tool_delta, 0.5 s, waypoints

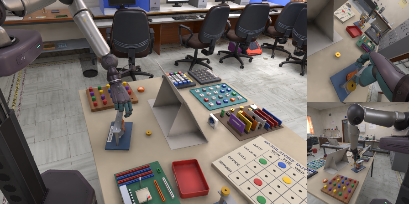R -111 622 806, 0 100 0, 51 0 -86, 33, tips 12 25 124, 24 72 126, 6 73 125, -10 40 66, -21 39 59. Camera 749, 2 57 82, 100 -4 0

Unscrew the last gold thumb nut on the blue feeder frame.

R494466501500500500503t505496500i500500500m500500500r500500500l500500499
